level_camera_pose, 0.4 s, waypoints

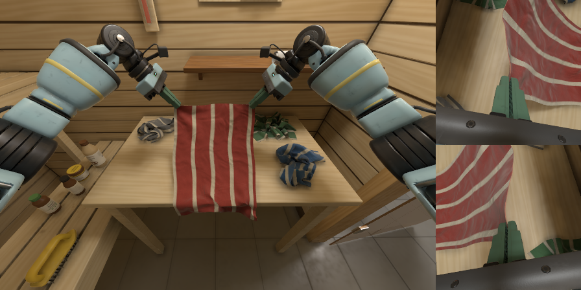R 123 231 471, -55 82 14, -1 -17 99, 2. L -144 230 471, 55 82 14, 0 17 -99, 2. Base. Head 0 42. Camera 1263, 0 67 74, 100 0 0
R531558368445582514499483599002 L464558368555582514500517401002 B500500500 E500500

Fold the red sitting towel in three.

R531553369445582516500480598000 L464553369555582517500521402000 E499500
